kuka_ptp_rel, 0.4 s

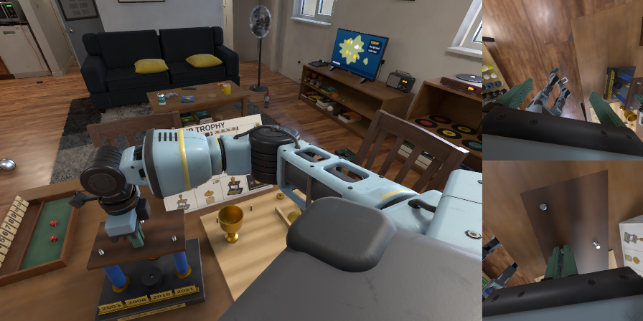R joints 93 27 -83 86 78 -91 1, 523 -130 940, 0 -1 -100, 84 -54 0, 7. L joints 140 62 -87 130 -57 104 -68, 297 261 1200, 0 1 -100, 64 -77 -1, 110. Torso joints 479. Base. Head -46 37. Camera 123 -62 1415, 56 -57 -60, -72 -70 0

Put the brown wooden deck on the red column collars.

R: PTP_REL {A1 1.10, A2 0.47, A3 1.01, A4 0.78, A5 1.37, A6 -1.60, A7 -0.37}
R: GRIP(23.1)
L: PTP_REL {A1 0.04, A2 0.06, A3 0.04, A4 0.06, A5 0.04, A6 0.02, A7 0.02}
